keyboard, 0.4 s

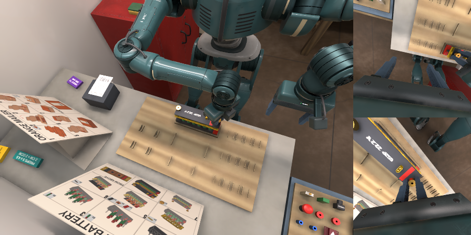R 86 584 269, 0 100 0, 79 0 61, 18. L 265 488 227, 0 100 0, -92 0 39, 80. Base. Camera 701, -10 89 44, 99 11 0

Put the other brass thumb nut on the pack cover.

R> d3 x17
